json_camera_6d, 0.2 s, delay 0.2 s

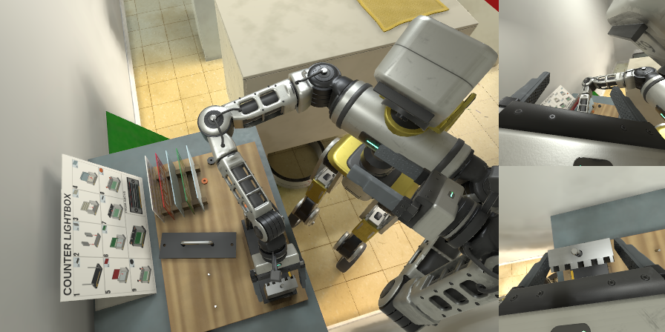R 85 328 811, 18 89 42, -96 25 -11, 110. L 186 -4 464, -72 -58 39, 62 -28 73, 110. Base. Camera 1845, -3 -46 -89
{"right": {"position": [0.085, 0.328, 0.811], "rotation": [0.207, 0.382, -0.900, -0.961, 0.254, -0.114], "gripper": 0.110}, "left": {"position": [0.186, -0.004, 0.464], "rotation": [0.311, -0.766, -0.562, 0.623, -0.282, 0.729], "gripper": 0.110}, "base": [0.000, 0.000, 0.000]}

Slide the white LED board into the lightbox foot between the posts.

{"right": {"position": [0.084, 0.311, 0.780], "rotation": [0.208, 0.382, -0.900, -0.961, 0.254, -0.114], "gripper": 0.110}, "left": {"position": [0.186, -0.004, 0.463], "rotation": [0.311, -0.766, -0.562, 0.623, -0.282, 0.730], "gripper": 0.110}, "base": [0.000, 0.000, 0.000]}
